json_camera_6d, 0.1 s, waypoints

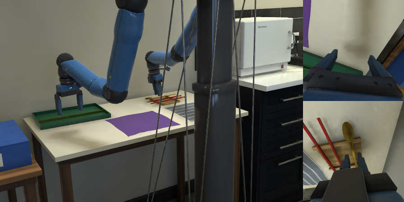R 42 -48 2182, 18 92 34, -51 -21 83, 26. L -370 41 1648, 4 96 26, -75 20 -63, 94. Base. Camera 568, -4 -96 -26
{"right": {"position": [0.042, -0.048, 2.182], "rotation": [-0.842, 0.324, -0.431, -0.509, -0.211, 0.835], "gripper": 0.026}, "left": {"position": [-0.370, 0.041, 1.648], "rotation": [0.655, 0.174, -0.735, -0.754, 0.197, -0.626], "gripper": 0.094}, "base": [0.000, 0.000, 0.000]}

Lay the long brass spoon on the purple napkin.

{"right": {"position": [0.042, -0.039, 2.184], "rotation": [-0.835, 0.332, -0.439, -0.517, -0.201, 0.832], "gripper": 0.026}, "left": {"position": [-0.370, 0.041, 1.648], "rotation": [0.655, 0.174, -0.735, -0.754, 0.197, -0.626], "gripper": 0.094}, "base": [0.000, 0.000, 0.000]}
